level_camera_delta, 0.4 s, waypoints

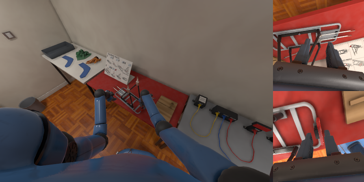R 69 831 451, 0 100 0, 73 0 -68, 30. L -223 739 505, 22 86 45, -57 -26 78, 40. Base. Camera 901, 0 78 62, 100 0 0

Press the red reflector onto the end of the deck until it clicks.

R511436463500500500510 L500500500 B500500500
